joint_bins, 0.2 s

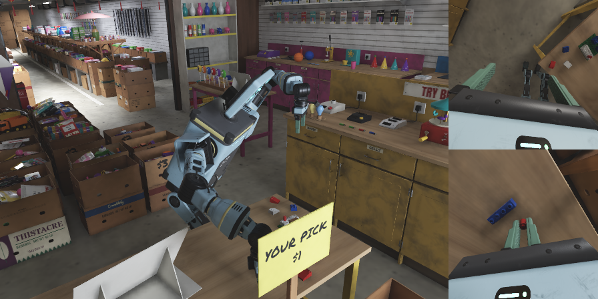R joints 126 69 -121 70 -79 67 -31, 502 -591 32, 0 0 -100, 49 -87 0, 14. L joints 7 140 42 109 134 -82 45, 434 248 363, 1 0 -100, 0 -100 0, 110. Torso joints 363. Base. Camera 842 -1535 984, -41 83 -38, 90 43 -4

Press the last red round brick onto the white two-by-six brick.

149 138 125 162 115 141 157 1 128 128 128 128 128 128 128 255 128 128 128 128
